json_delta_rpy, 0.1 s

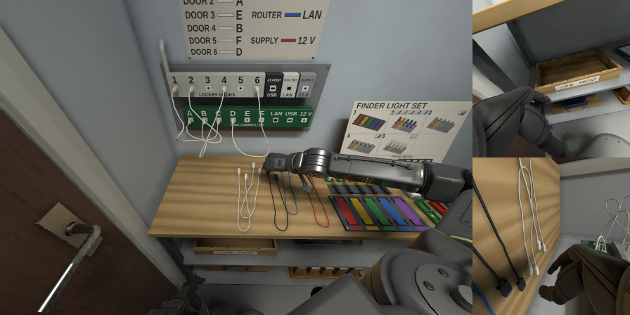R 489 -346 896, 65 -34 -68, 46 89 0, 12, tips 13 22 104, 13 57 105, 5 36 62, -8 34 56, -18 33 50. L 264 16 661, -23 -32 -92, -97 13 20, 81, tips 13 10 103, 18 -89 104, 3 -90 105, -11 -90 102, -24 -88 86. Base. Head -24 40. Camera 128 -37 1325, 70 -31 -64, -41 -91 0

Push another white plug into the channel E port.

{"right": {"position": {"x": 9.6, "y": 18.4, "z": -5.0}}}
